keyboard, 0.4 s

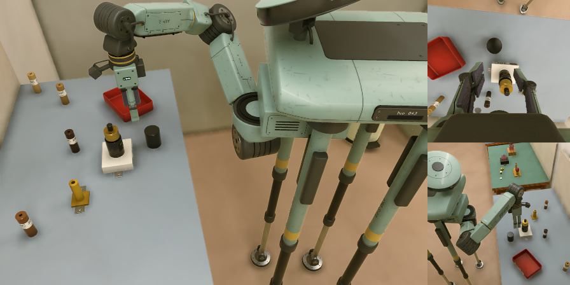R -217 606 749, 1 100 0, 27 0 -96, 61. Base. Camera 767, 0 70 71, 100 0 0

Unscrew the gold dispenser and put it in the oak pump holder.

> a39 r5 s25 e15
